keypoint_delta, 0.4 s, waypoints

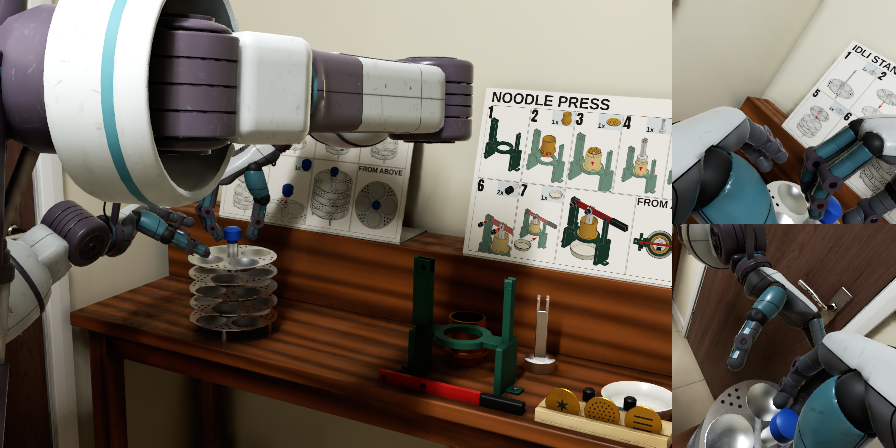R -178 430 1694, -1 100 1, -100 -1 -5, 38, tips 21 29 153, 34 87 154, 9 87 155. L -254 440 1666, 84 39 37, 37 8 -92, 109, tips 21 7 153, 34 -122 155, 9 -123 154. Base. Camera 625, 0 24 97, 100 -1 0

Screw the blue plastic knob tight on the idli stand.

R499500503483499536520499457t500500500i500500501m500500500 L556521520499500504502501496t500500501m500500500 B500500500
